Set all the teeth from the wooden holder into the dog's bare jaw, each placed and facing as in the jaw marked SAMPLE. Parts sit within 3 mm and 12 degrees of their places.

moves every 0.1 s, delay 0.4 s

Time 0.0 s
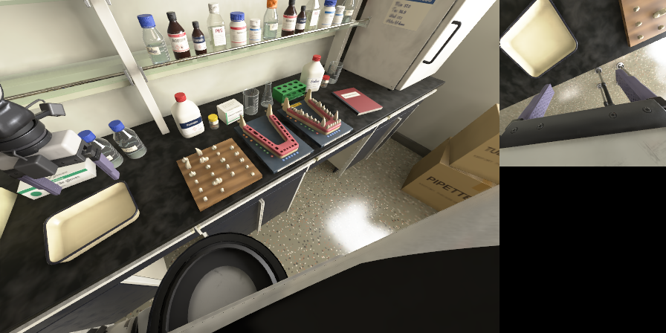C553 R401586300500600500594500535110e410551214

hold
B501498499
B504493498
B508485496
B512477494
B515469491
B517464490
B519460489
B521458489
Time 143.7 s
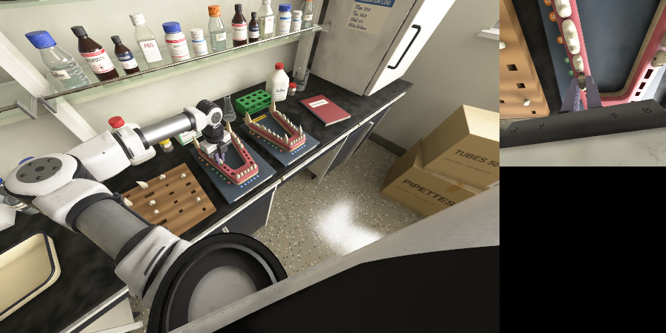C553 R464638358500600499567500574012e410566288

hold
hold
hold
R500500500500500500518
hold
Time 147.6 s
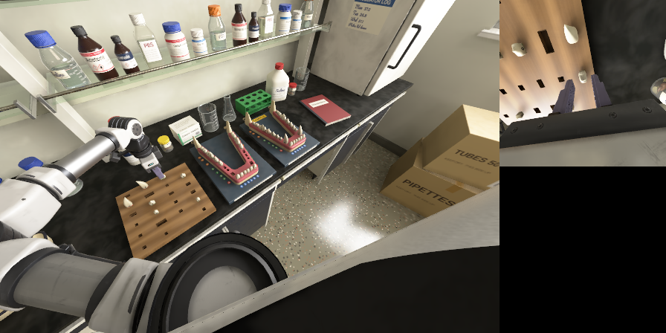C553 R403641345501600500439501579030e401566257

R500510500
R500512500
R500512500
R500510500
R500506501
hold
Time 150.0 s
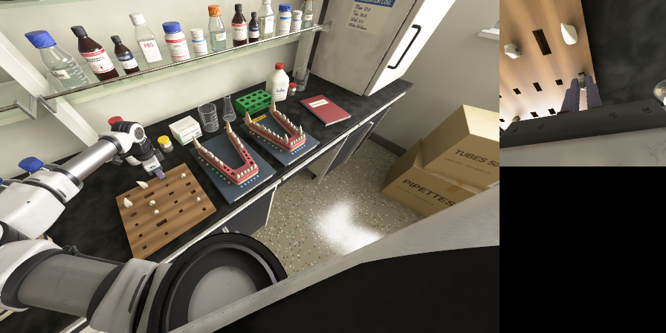C553 R403641345500600500439500579012e401566257

R539489515500523500500
R549497518500529500500
R555499520500532500500
R557501520500533500500
R557501521500533500500
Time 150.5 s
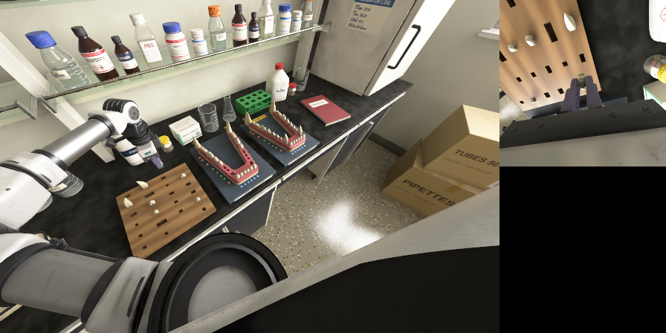C553 R412627349500600500454500589012e402559260

R556500521500533500500
R556500521500534499500
R557500520500534499500
R557500520500533499500
R557500520500533500500
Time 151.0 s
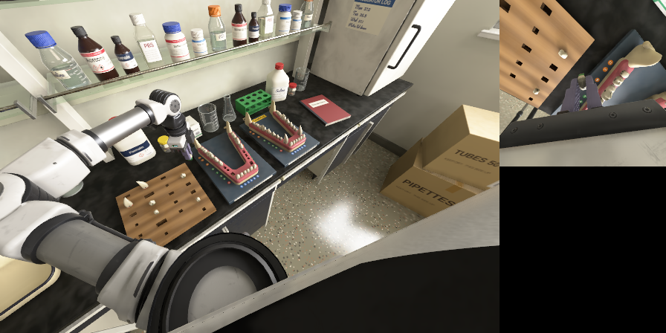C553 R440627359500600500509500600012e406560277

R556500520500533500500
R556500520501533500500
R553500520501531500500
R544501516500526500500
R532503512500519500500
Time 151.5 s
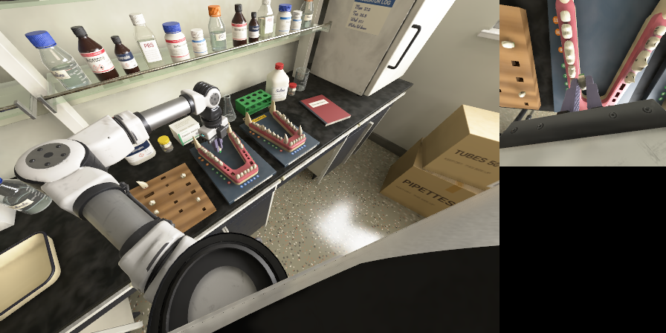C553 R468627369500600499563501578012e416562297

R518504506500510499500
R507504503500504499500
R501502500500501500500
R500501500
hold
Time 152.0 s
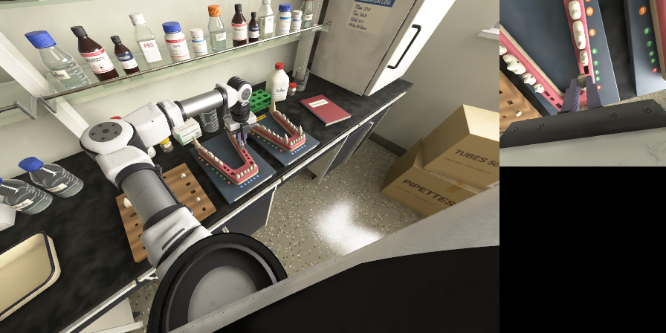C553 R488628377500600499588500547012e427564311

hold
R500511500
R500521500
R500522500
R500515500
R500509500
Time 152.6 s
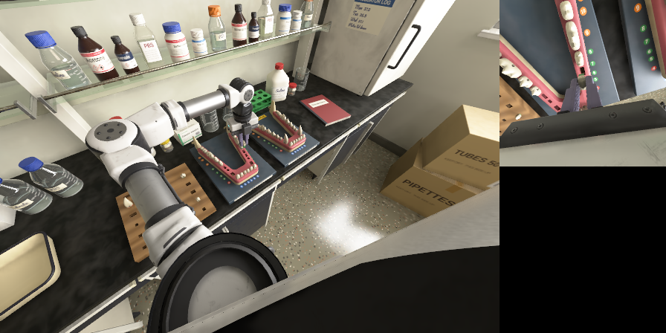C553 R488629377500600499588500547012e428565311

R500508500
R500508500
R500507500
R500506500
R500504500
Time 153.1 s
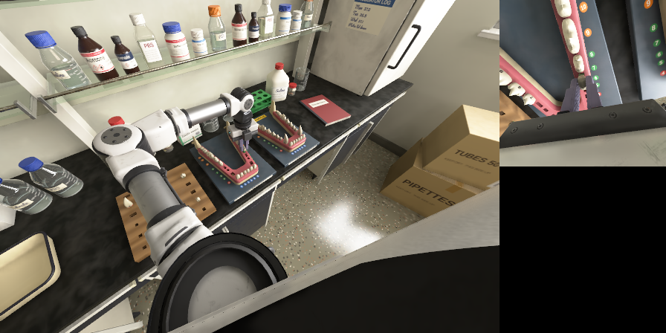C553 R488637377500600499588500547012e428569312

hold
hold
R500501500500500500517
hold
hold
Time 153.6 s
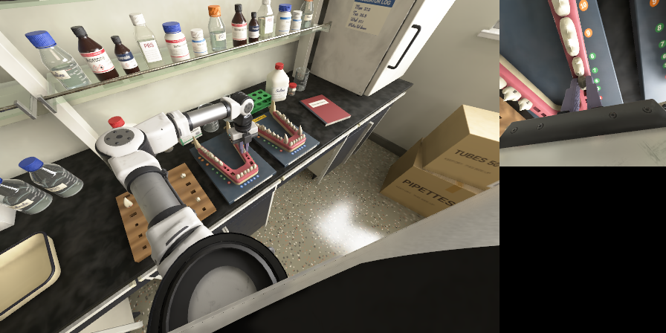C553 R488640377500600499588500547012e428570312

hold
hold
hold
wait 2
R500492500
R500484500
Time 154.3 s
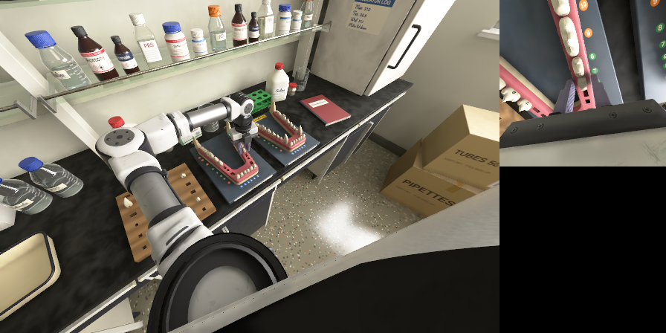C553 R488640377500600499588500547029e428570312

R500476500
R499476499
R495482497500498500500
R489492492500494500500
R475498483500485500500
R461499473500477500500
R449499465500471500500
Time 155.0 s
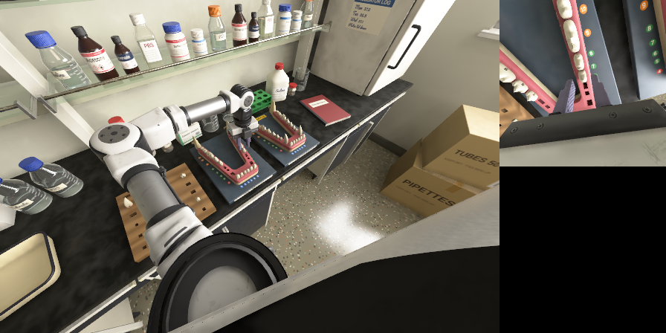C553 R488631377500600499588500547029e427565310

R445500461500468500500
R444501460500467500500
R444500460500466500500
R443500461499466500500
R442500460499467500500
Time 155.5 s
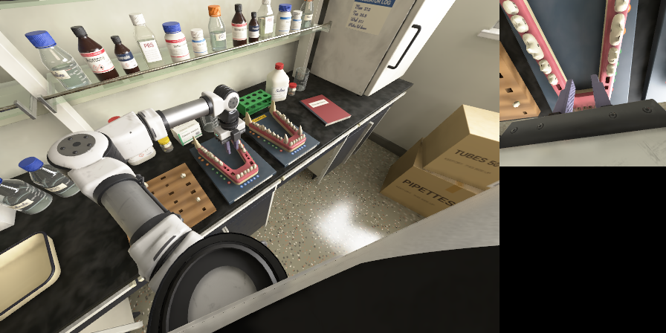C553 R471630365500600500568500574029e413563292

R443500460499467500500
R443500460500467500500
R443500461500467500500
R443501460500467500500
R444506461499467500500
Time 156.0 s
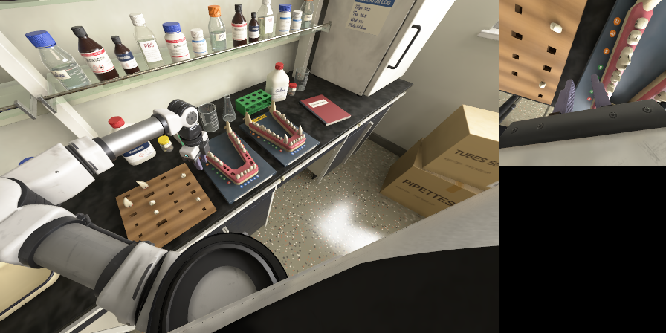C553 R443630344500600500516500599029e402560262

R446512462499468500500
R455519469500474500500
R467522477500481501500
R482521488500490501500
R493516495500496501500e499511497
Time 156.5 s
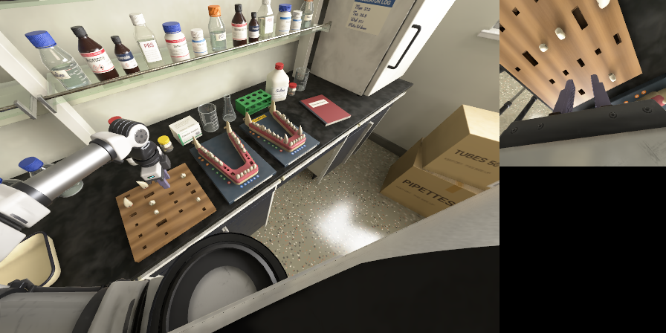C553 R415632325501600500459500591029e402559235

R499509499500499500500
hold
hold
hold
R500505501
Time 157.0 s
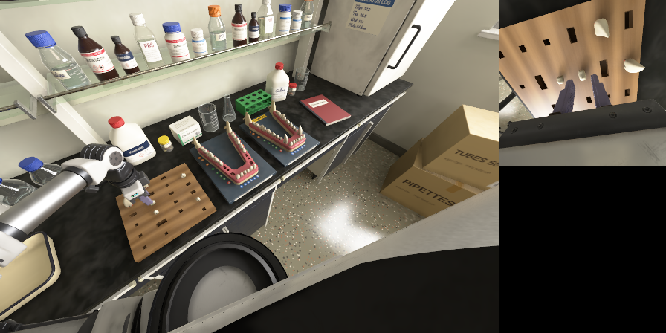C553 R403641316500600500438500579029e402564228

R500510501
R501513500
R501513500
R500511500
R500508500
R500504500
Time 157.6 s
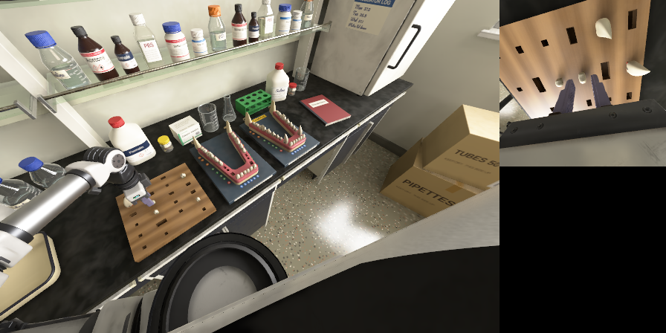C553 R403644316500600500439500579029e402565229

R500501500
hold
R499500500499500500479
hold
R500500500500500500500
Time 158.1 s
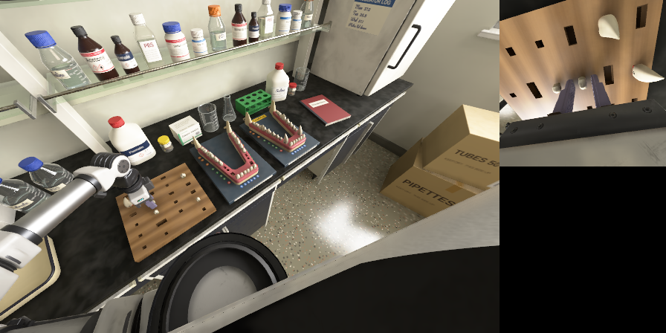C553 R403648316500600500439500579029e402567229

hold
hold
hold
hold
hold
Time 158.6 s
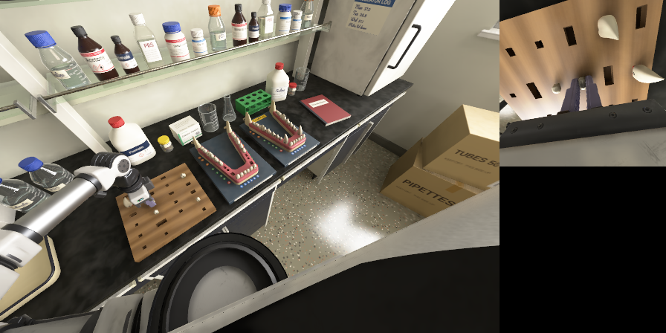C553 R403648316500600500439500579012e402567229

R500491500
R500482500
R501470500
R503463502500502500500
R512461507500508500500
R524466513500515499500
R538479521499523500500
R548490527499528500500
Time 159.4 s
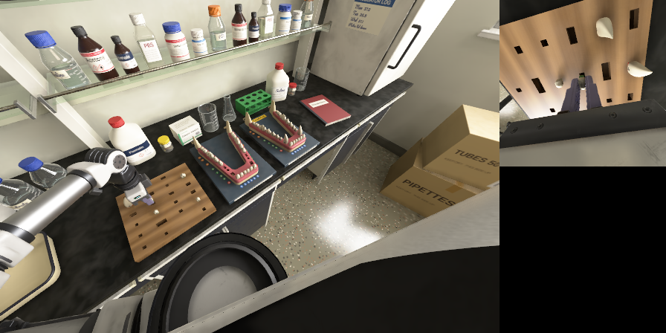C553 R403639316500600500439500579012e403561228

R554498531500532500500
R555499531500533499500
R555500531500534500500
R555500531500534500500
R555501531501533500500
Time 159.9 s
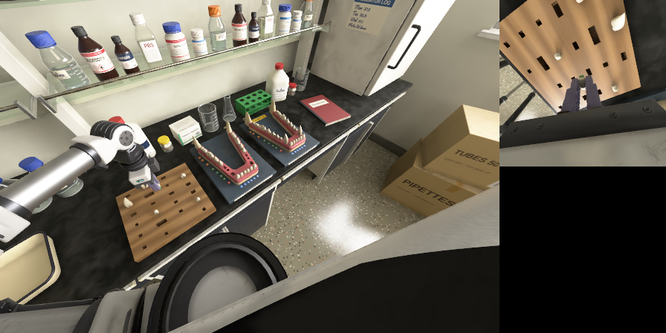C553 R420627326500600499469501595012e402557241

R555500531500533499500
R554500531500533499500
R552500529500532500500
R543502524501526500500
R532503518501519500500
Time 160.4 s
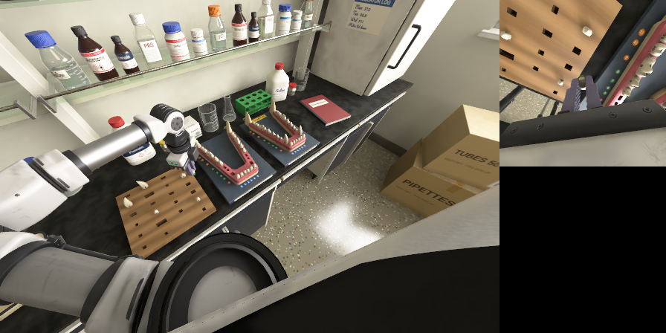C553 R447628341499600499526501596012e404558267

R517504510500510499500
R507503504500504500500
hold
hold
hold
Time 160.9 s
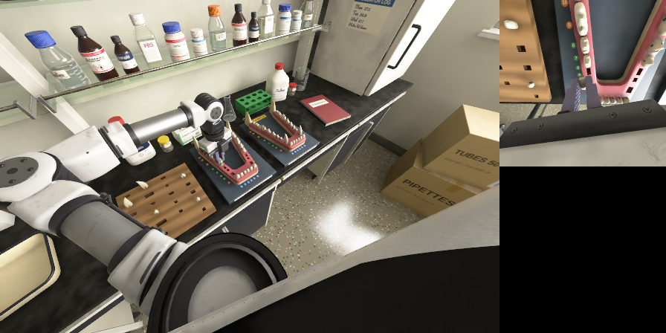C553 R468628353499600500566501575012e410561286

R499501500
hold
R499501500
R499501500
hold
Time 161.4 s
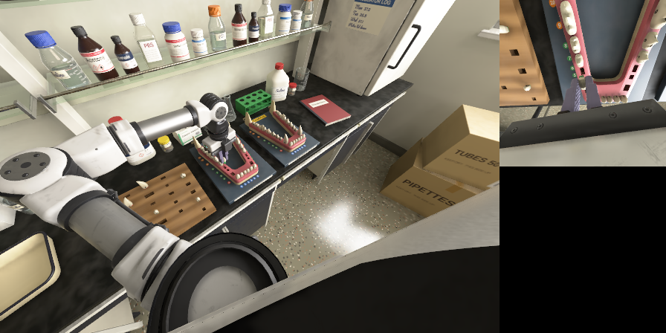C553 R469629354499600499567501574012e411561287

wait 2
R500510500
R500519500500500499500
R500521499
R500514500
R500510500
